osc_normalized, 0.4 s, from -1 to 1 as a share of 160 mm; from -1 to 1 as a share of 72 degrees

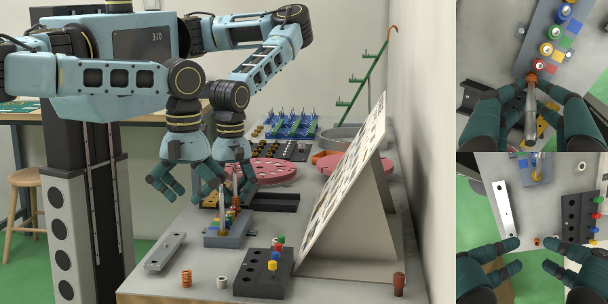R 403 -241 951, 0 0 -100, 98 20 0, 29, tips 19 -23 111, 19 22 110, -19 22 110, -19 -22 110. L 331 16 878, 0 0 -100, -72 -70 0, 12, tips 19 14 131, 19 -15 131, -19 -7 128, -19 7 128. Base. Camera 1009 -1029 1302, -53 81 -25, 84 54 -4

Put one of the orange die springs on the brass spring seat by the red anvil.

[0.000, 0.000, 0.000, 0.000, 0.000, 0.000, -1.00, 0.000, -0.233, 0.091, 0.000, 0.223, 0.091, 0.000, 0.223, 0.092, 0.000, -0.228, 0.093, 0.000, 0.000, 0.000, 0.000, 0.000, 0.000, 1.00, 0.000, 0.000, 0.000, 0.000, 0.000, 0.000, 0.000, 0.000, 0.000, 0.000, 0.000, 0.000, 0.000, 0.000, 0.000]
